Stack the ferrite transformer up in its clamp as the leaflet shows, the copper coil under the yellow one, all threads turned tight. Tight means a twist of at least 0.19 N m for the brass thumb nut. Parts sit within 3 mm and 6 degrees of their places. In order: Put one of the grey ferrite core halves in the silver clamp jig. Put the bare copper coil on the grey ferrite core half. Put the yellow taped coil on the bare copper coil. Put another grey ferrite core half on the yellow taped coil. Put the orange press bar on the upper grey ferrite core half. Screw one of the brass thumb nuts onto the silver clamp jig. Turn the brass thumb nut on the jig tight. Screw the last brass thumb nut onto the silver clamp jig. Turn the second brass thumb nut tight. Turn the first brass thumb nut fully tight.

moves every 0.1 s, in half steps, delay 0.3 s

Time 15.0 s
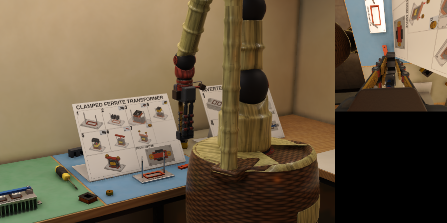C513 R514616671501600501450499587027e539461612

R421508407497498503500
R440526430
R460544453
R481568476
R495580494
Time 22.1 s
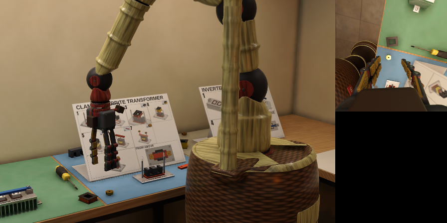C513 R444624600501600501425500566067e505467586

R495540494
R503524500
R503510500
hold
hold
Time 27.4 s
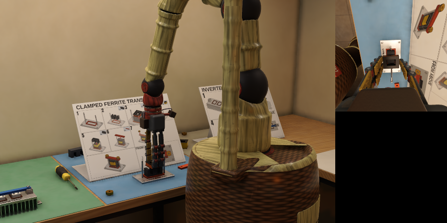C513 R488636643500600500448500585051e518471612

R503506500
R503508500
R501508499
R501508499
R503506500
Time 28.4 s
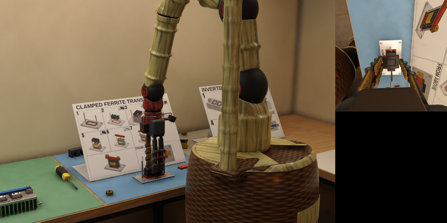C513 R488641643500600500448500585051e516474614

R503506500
hold
R503496500
hold
hold
R501498499
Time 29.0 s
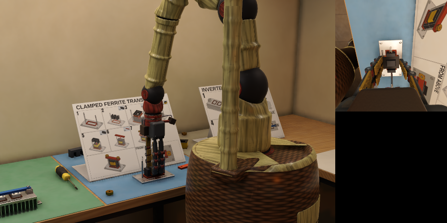C513 R488643643500600500448500585051e515476615

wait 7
R503498500500500500510
R503498500500500500506
hold
hold
hold
hold
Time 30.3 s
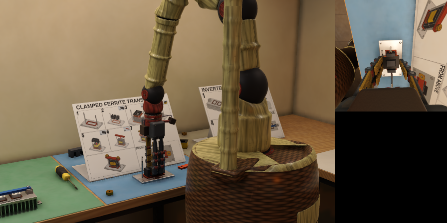C513 R488643643500600500448500585052e515476615

R501488499501500501510
R501474499
R501450499
R503426500
R507416505
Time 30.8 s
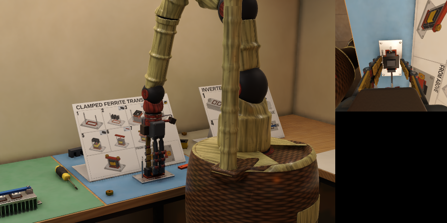C513 R488642643500600500448500585058e515475615

R521424514
R541442533499504499500
R571462557499508499500
R591480577499514499500
R603492585500522500500
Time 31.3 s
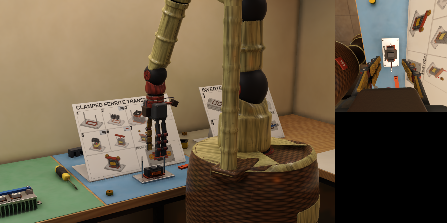C513 R492623646499600501448499586068e528463606

R603498590501528499500
R597502596501532499500
R582502603500534497500
R568502614500536497500
R549502623503536497500
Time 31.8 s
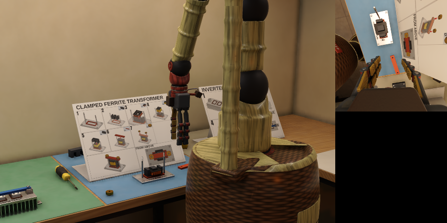C513 R516621668498600500466500594068e540463615

R527502629503534497500
R506502632503534497500
R487502632501534499500
R478504631501532499500
R472508627504526499500
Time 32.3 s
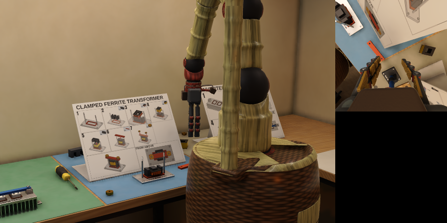C513 R527622700499600499497501600068e543472634

R473520616504518499500
R475536595503510500500
R482548564
R491550532
R497538508
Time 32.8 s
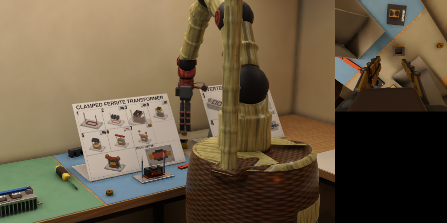C513 R522627732500600499517501598068e539488654

R499520499
R499506496
hold
hold
hold
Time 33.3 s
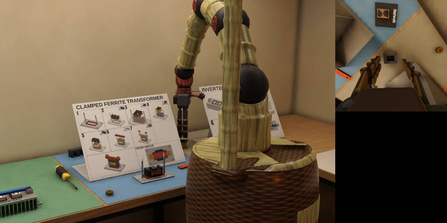C513 R521636736500600500517500598068e538496659

R500498497
hold
R499496496
R499496496
R499496496
hold
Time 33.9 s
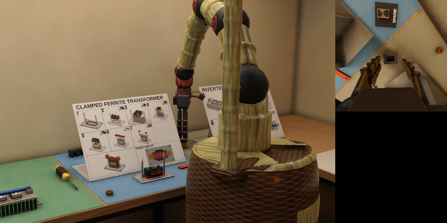C513 R521636736500600500517500598068e538496659

hold
R499508496
R499520496
R499534496
R500538497
R502536496
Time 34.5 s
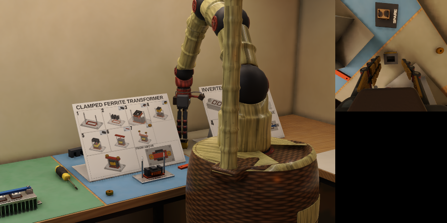C513 R520638736500600500517500598068e537497659

R500524497501500501480
R500510497
R502504496
R500498497
hold
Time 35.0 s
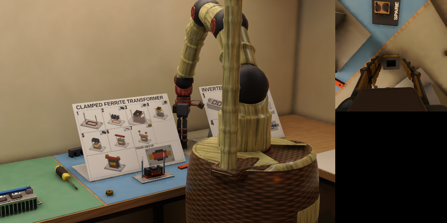C513 R520646736500600500517500598068e537502662

hold
hold
R500480497
R502458496500500500495
R503422489501498499500
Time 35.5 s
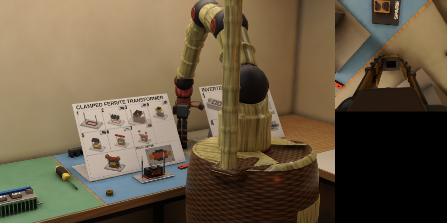C513 R520647735499600500517500598052e537502662

R507396472500496500500
R512392441500492500500
R520412409499486499500
R527444384499478499500
R528468373497472500500
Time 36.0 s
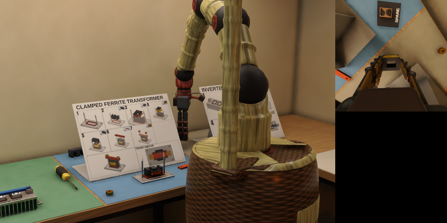C513 R521631732499600501516499599052e539487652

R527486365497470500500
R518492365499468499500
R500492363499468499500
R480490364497468500500
R459490370497468500500
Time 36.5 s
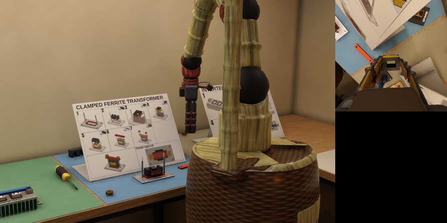C513 R526621705499600501496499600051e543472635

R440492379497468500500
R421492388497468500500
R407492400499470501500
R400494407499474501500
R400498413497480503500
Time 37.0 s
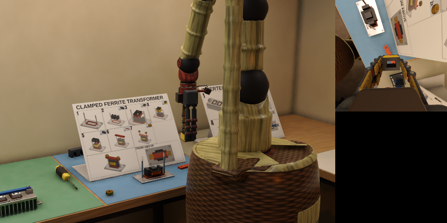C513 R517619668500600501465499594051e539462612

R411510422497488503500
R425524438497494503500
R454546461
R478562482
R493562495
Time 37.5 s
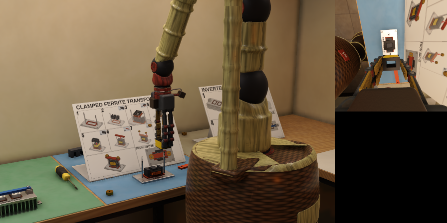C513 R493620646501600501449500586051e528462604

R499550501
R501530501
R503512500
hold
R501496499
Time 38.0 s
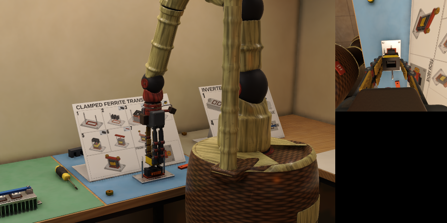C513 R488635642500600500448500586051e519471611

hold
hold
hold
hold
R503496503
hold
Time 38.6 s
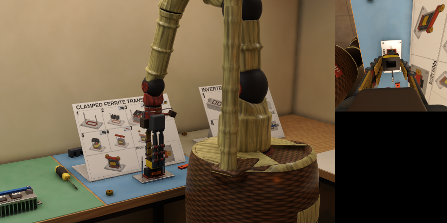C513 R488636642500600500448500586051e519471611

R504496502
hold
hold
hold
R500498500
R500500500
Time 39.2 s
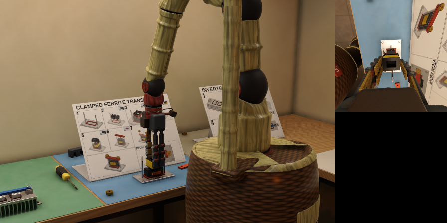C513 R488636643500600500448500586051e519471611

R500502500500498500500
R501504501
R503506500
R503506500
R501506499
R501506499
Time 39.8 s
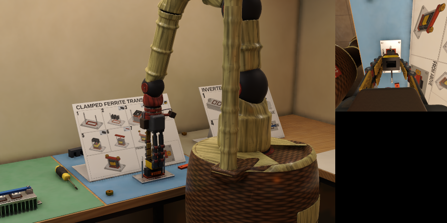C513 R488637643500600500448500585051e518472612

R503504500
hold
hold
R501496499500500500500
hold
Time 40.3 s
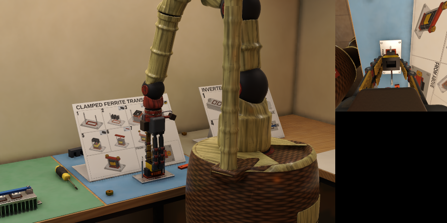C513 R488639643500600499448500585052e518473613

hold
hold
R501498499500500500510
R501498499500500500506
hold
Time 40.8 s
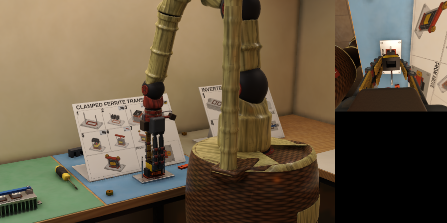C513 R488639643500600500448500585051e518473613

hold
hold
hold
R503492500500500500510
R503478500
R503454500501500501484
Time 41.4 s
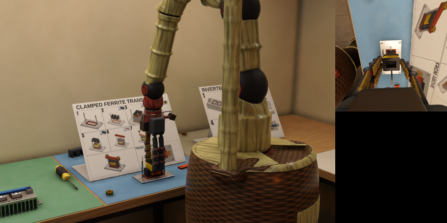C513 R488639643500600500448500585058e518473613

R503420500
R500390503
R490374509
R472372523
R453380534499498499500
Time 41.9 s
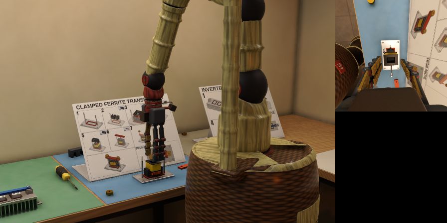C513 R488627643499600500448499585065e523467608

R438388545
R432392550499496499500
R428396554
R423402558500496500500
R416412562500494500500
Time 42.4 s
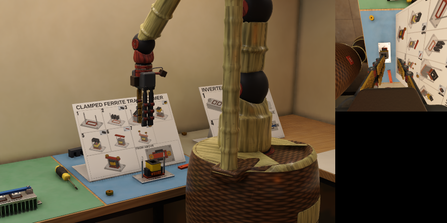C513 R477596651499600500447499585042e533456597

R409426569500494500500
R401442573500494500500
R397460577
R395472578500496503500
R394486579500494503500
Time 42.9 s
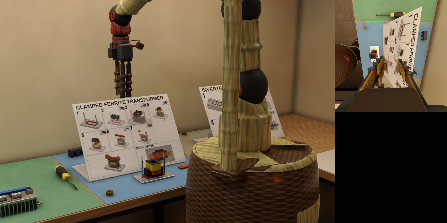C513 R456574668500600500443500582042e526456602

R394498579501494501500
R394516579501494501500
R398534575
R410562568503496503500
R428588554503494503500
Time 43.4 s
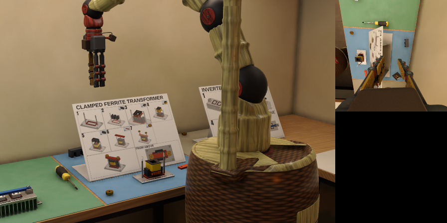C513 R425571690501600499439501579042e501474622

R450612537
R469626522
R481632512501498501500
R488628508
R491618505
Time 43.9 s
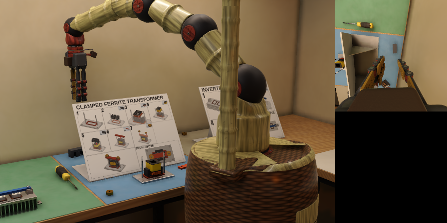C513 R408595704501600499436501577042e485500635

R494600505
R497574503
R500548500
R501522499
R503510497
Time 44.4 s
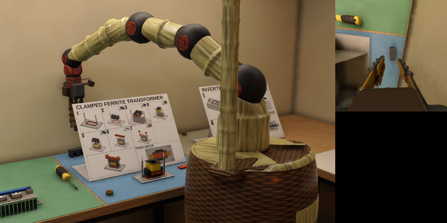C513 R405621705501600500436501577042e480514639

hold
hold
R503496500
hold
hold
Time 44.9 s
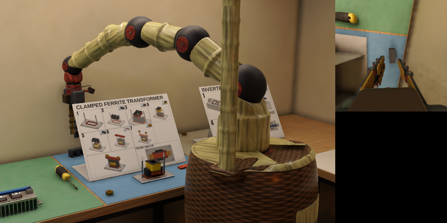C513 R405626705500600500436500577042e479518640

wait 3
R504496499
hold
hold
R503514500
R501532501
R503552503
R501556504
R503552503
R503536500500500503480
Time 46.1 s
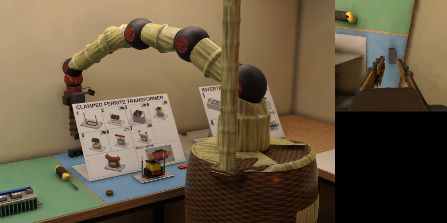C513 R405630706501600500436500577042e479520640

R504518499
R504508499
hold
hold
hold
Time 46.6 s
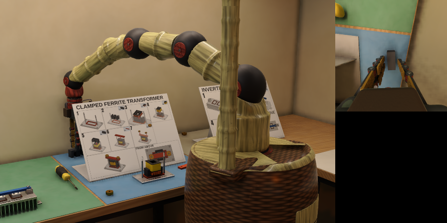C513 R405642706500600500436500577042e478528642

hold
hold
hold
R503496497500500500494
hold
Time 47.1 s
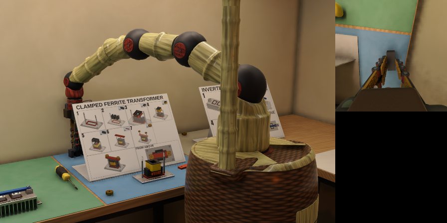C513 R405642706500600500436500577027e478528642

hold
R503478497
R503456497
R506418497
R512388495
R515364492
R516360488
R518360487500502500500
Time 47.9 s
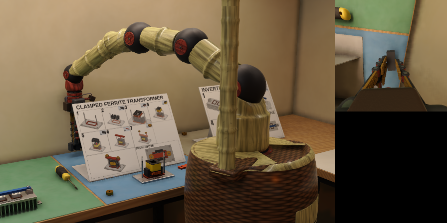C513 R406629706499600500436500577027e480518640

R519360488
R519358488499504499500
R522360486499504499500
R534366478500504500500
R551376464500504500500
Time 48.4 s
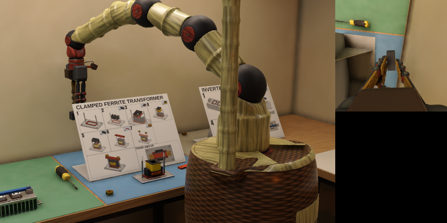C513 R409593703499600500437499578027e487497634

R574396447499506499500
R591420434
R603450426499504499500
R609474421499504499500
R613490420499506499500
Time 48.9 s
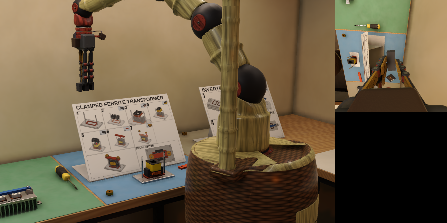C513 R424565692499600501440499580027e502473622

R613500420
R613514420497504497500
R609528421497504497500
R604546425499506499500
R597560429499506499500
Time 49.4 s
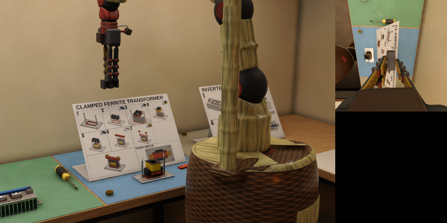C513 R452563671499600501443498582027e525456603

R590578435
R581590443499504499500
R572600449
R566604451499502499500
R557612459
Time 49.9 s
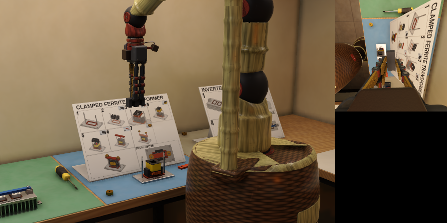C513 R475581653499600501447499585027e538452592

R544616468
R526610482
R512598492
R506576497
R504554499
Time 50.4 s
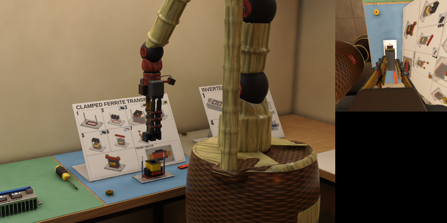C513 R488609643500600500448500585027e535456595

R503526500
R503510500
hold
hold
hold
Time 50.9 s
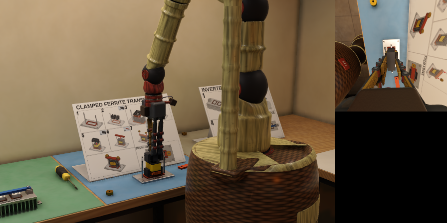C513 R488625643500600500448500585027e526464605

R501496499
hold
R501496499
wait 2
R500498500500502500500
hold
R503502500
R503504500
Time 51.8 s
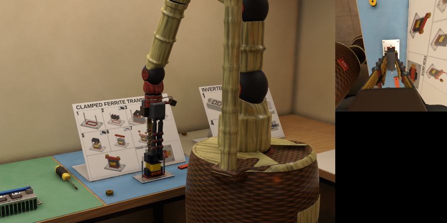C513 R488625643500600500448500585027e525465605

R503506500
R503506500
R503506500
R501506499
R501506499
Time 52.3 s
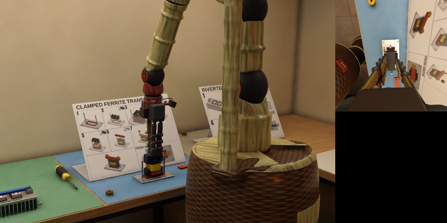C513 R488627643500600500448500586027e524466606

R503506500
R503506500
R503506500
R501506499
R501506499
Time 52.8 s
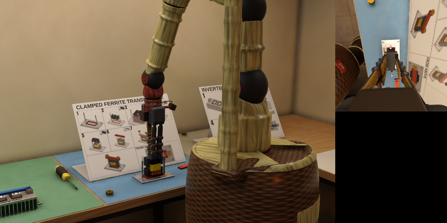C513 R488629643500600500448500586027e523467607

R501504499
R503500500
hold
hold
R501496499
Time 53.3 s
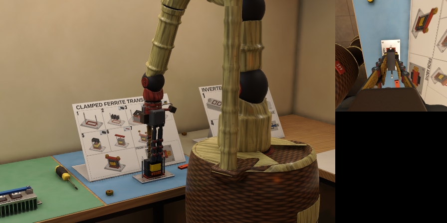C513 R488632643500600500448500586027e522469609

hold
hold
R503496500
R503498500500500500510
R503498500500500500506
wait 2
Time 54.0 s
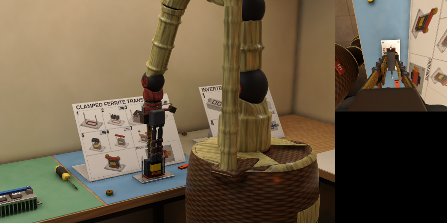C513 R488632643500600500448500586027e522469608

hold
hold
R501492499500500500509
R503480500
R507466505501500501504
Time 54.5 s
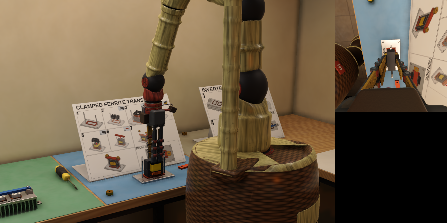C513 R488632643500600500448500586033e522469609

R516454512
R534454526
R563466549499496499500
R584482570499492499500
R594496580500488500500
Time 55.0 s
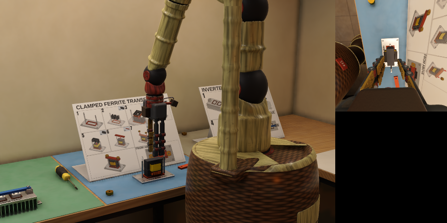C513 R491623646499600501448499586038e528464605

R596506580501488499500
R595516579501488499500
R587528570501490499500
R569544556
R549552537502496496500
